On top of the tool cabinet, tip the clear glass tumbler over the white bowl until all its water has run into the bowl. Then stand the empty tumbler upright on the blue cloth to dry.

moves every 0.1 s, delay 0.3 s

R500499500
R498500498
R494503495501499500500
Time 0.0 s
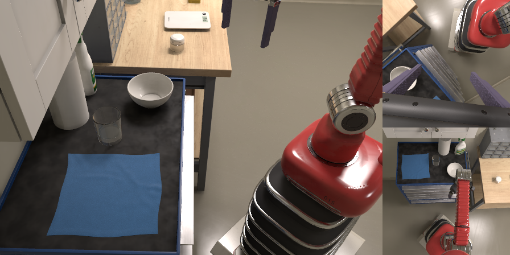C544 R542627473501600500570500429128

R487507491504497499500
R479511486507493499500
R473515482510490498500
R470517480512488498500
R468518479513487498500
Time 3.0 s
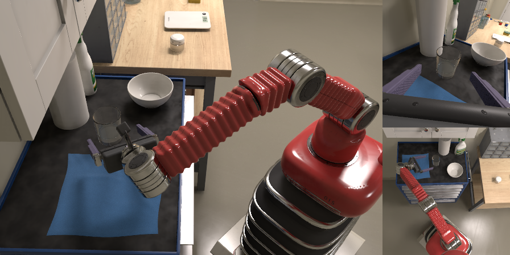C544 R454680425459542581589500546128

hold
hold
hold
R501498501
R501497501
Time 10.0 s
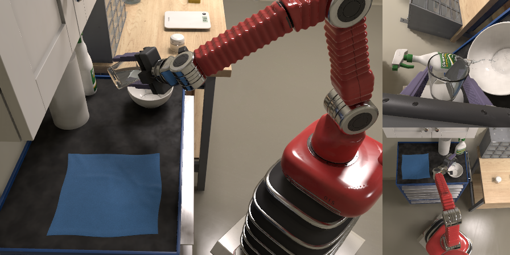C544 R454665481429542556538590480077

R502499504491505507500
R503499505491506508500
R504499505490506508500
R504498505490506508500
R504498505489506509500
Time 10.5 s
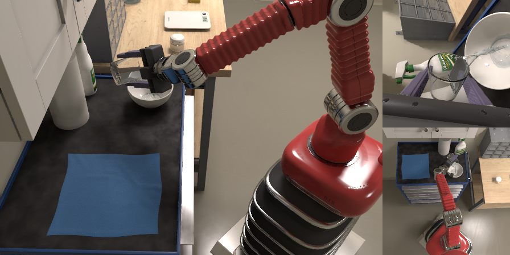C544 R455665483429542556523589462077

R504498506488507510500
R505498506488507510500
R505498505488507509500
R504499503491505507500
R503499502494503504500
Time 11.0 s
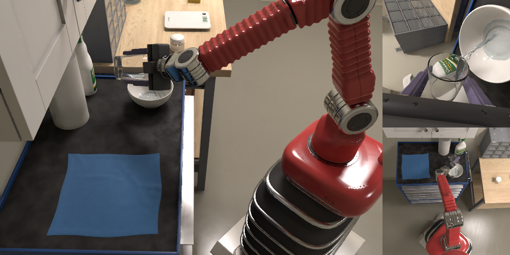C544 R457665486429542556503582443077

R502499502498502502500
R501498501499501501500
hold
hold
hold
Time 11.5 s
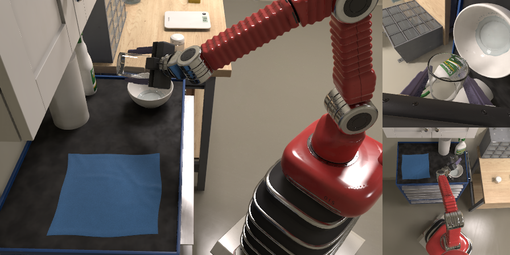C544 R458665487429543556492574434077

hold
R500498500506496495500
R500498500513492490500
R500498500518489486500
R501498500522488483500
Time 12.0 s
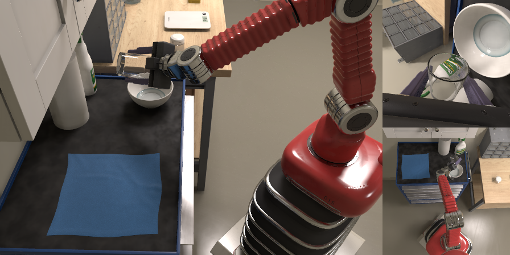C544 R458665487429543556493575434077

R501498500525486480500
R500499500527484479500
R500499500526484480500
R500498500523486482500
R500497500519489484500
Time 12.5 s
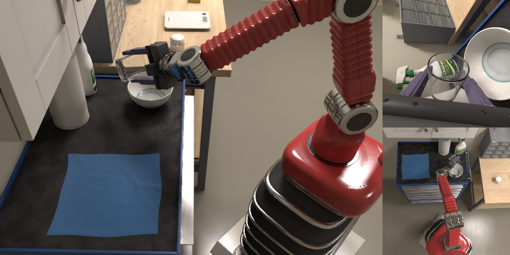C544 R458665487429543556530590470077

R500498499516491487500
R500499490512493491500
R499498478509495494500
R496498463509495493500
R495498453511493491500
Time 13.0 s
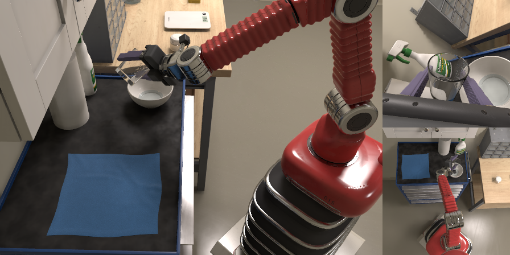C544 R458665487429542556558580513077

R495498449512492490500
R495498449512492490500
R495499449512493490500
R495499449512493490500
R495500448512492491500
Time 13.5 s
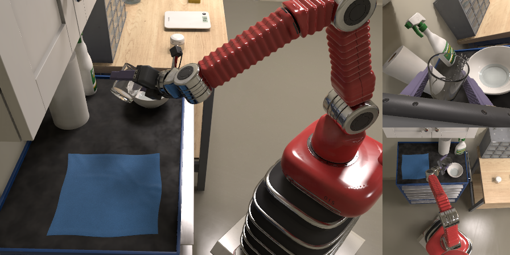C544 R456665465429542556567565535077

R495501448512492491500
R495503449512492490500
R495504450512492490500
R495506450512492490500
R495509450512492490500
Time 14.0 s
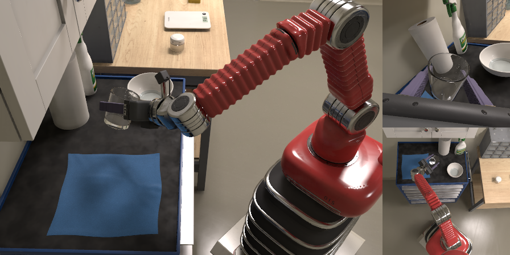C544 R454666437429542557571542557077

R496513451512492490500
R496517453512492491500
R496523459511493492500
R496528468509495494500
R498526480505497497500
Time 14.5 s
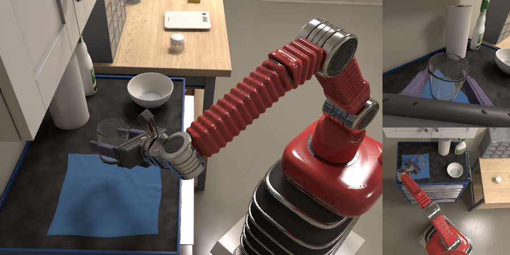C544 R452671410429543556566513574077

R499521490
R500513496
R500507499
hold
R501499501
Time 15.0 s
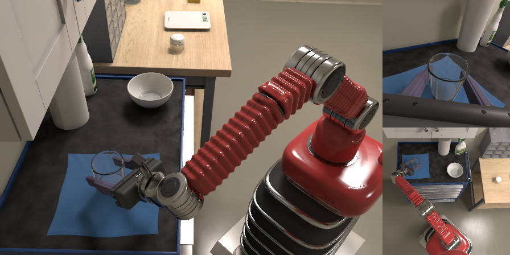C544 R450685398429542557562500578077

R501498501500500499500
hold
hold
hold
R501501500
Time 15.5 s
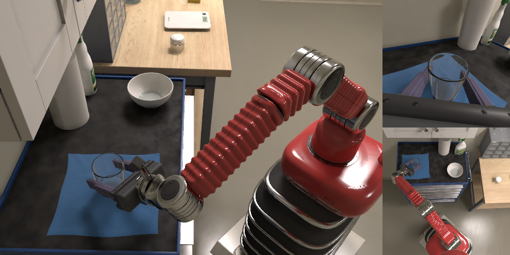C544 R450686398429542556562500578077

R501503500
R500504500
R500504500
R500504500
R501498500
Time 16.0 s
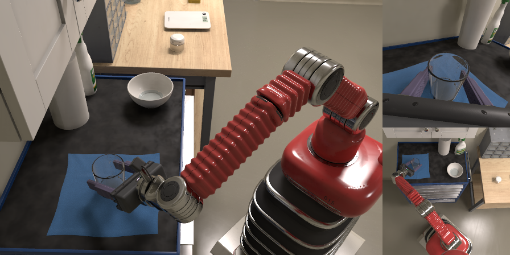C544 R451687398429542556562500578077

hold
hold
hold
hold
hold
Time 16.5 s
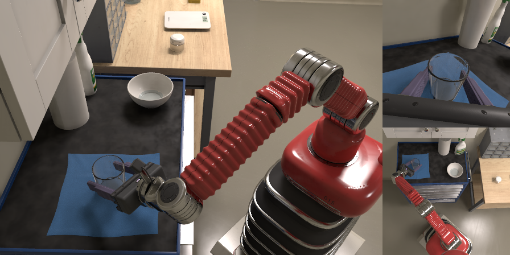C544 R450688398429542556562500578077

R500499501500500500522
hold
hold
hold
hold
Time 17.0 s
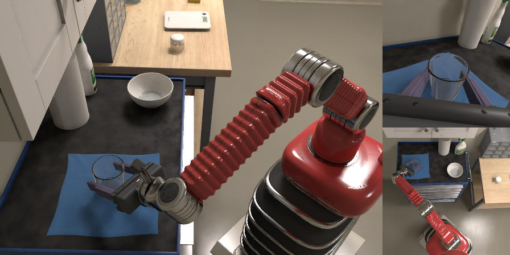C544 R450688398429542556562500578077

hold
R501498500500500500529
R504496497
R509493493
R517487487
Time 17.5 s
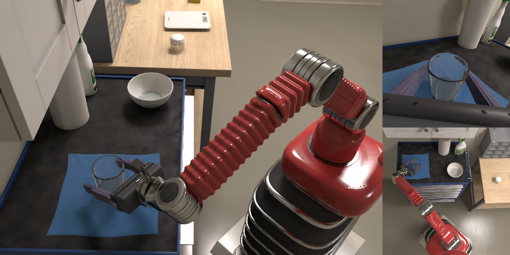C544 R450688398429543556562500578103

R524481482
R528475479
R528471478500500501500
R527467479
R525466481
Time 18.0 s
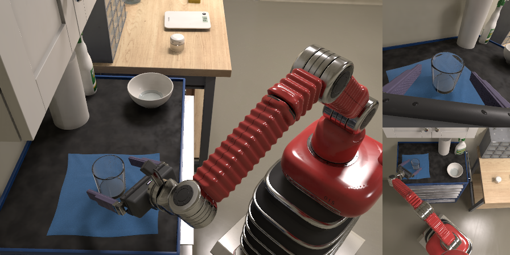C544 R459682392429542556562500578128

R521466483
R518470486
R513477491
R508485494
R503492498
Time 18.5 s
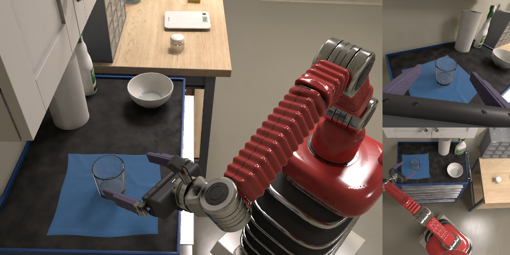C544 R472665381429542556562500578128

hold
hold
hold
R501499500
hold
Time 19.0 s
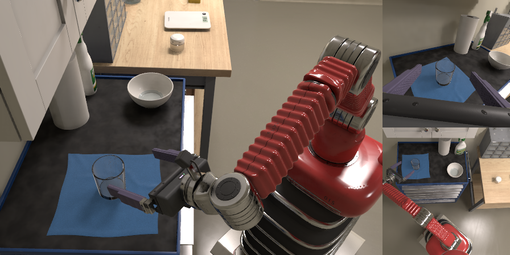C544 R474660379429542556562500578128

hold
hold
hold
hold
hold
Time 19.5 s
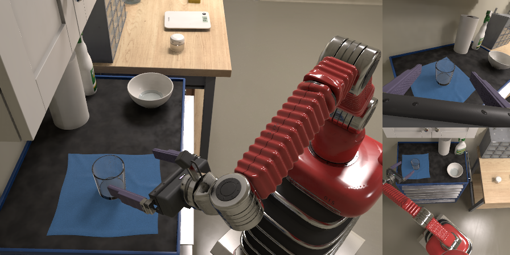C544 R475660379429542556562500578128

hold
hold
hold
hold
hold
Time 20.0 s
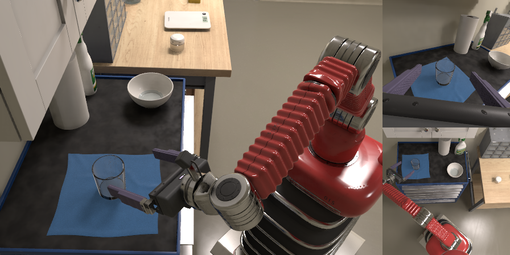C544 R475660379429542556562500578128

hold
hold
hold
hold
hold
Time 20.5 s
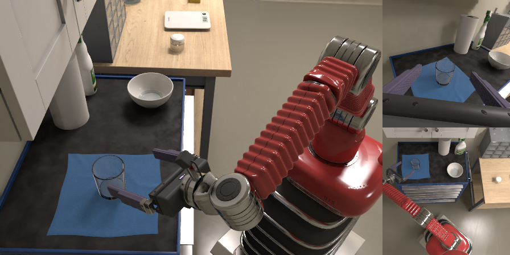C544 R475660379429542556562500578128

done
